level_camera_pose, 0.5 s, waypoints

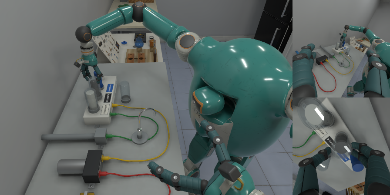R -282 569 868, 0 100 -1, -84 0 55, 48, tips 0 -33 146, 12 32 146, -12 32 146. L 71 349 266, -58 7 81, 78 -25 58, 126, tips 0 75 145, 12 -74 147, -12 -74 147. Base. Camera 1554, -1 63 78, 100 2 0
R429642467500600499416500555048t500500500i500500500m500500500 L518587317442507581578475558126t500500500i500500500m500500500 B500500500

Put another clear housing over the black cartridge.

R429642467500600499437501578055t500496500i500504500m500504500
